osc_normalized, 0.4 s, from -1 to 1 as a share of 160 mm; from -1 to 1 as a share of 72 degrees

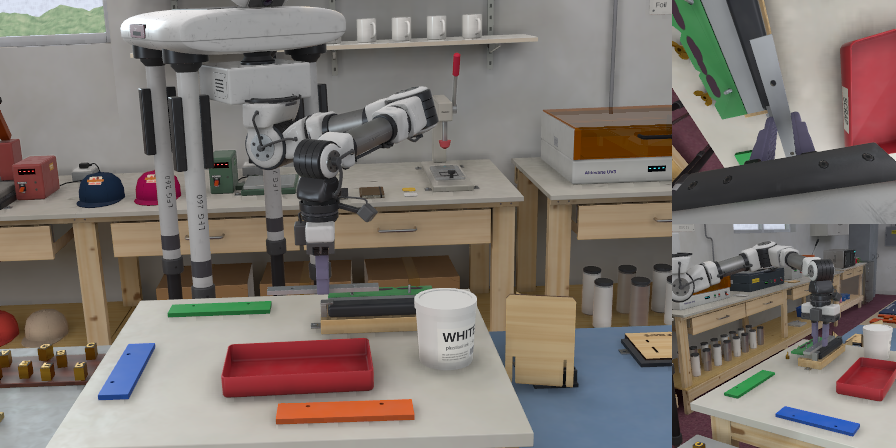R 728 -132 933, -1 0 -100, 88 -47 -1, 22. Camera 1985 -743 1422, -86 44 -26, 46 89 -4

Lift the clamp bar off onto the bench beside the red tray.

[0.054, -0.435, -0.100, 0.000, 0.000, 0.000, 0.81]
